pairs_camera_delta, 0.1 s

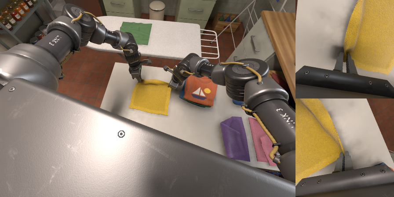R 157 -94 847, -8 18 98, 45 -87 20, 4. L -54 -127 866, 16 52 84, -8 85 -52, 11. Base. Camera 1529, 0 -44 -90

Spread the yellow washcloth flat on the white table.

R: position x=+0 y=-1 z=+2 grip=+6 | L: position x=+0 y=-1 z=+1 grip=+15 | base forward=+0 left=+0 turn_left=+0.0
